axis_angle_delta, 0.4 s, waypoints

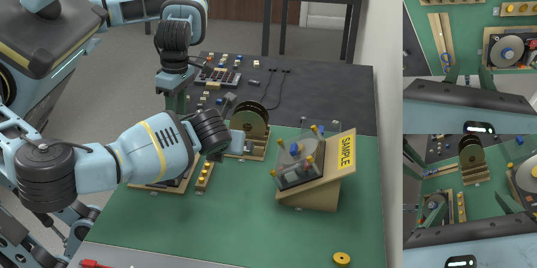R 573 -71 100, -1 77 -63, 100 0 -1, 110. L 421 77 90, 1 0 -100, -26 -97 0, 41. Base. Camera 774 -1113 765, -20 84 -51, 97 23 0

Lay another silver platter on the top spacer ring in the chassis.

right position: 2.5 9.9 -1.6; rotation: 1.00 -0.03 -0.01 14.1
left position: -0.6 7.3 -3.3; rotation: 0.26 0.96 -0.12 0.3
base: 0.0 0.0 0.0
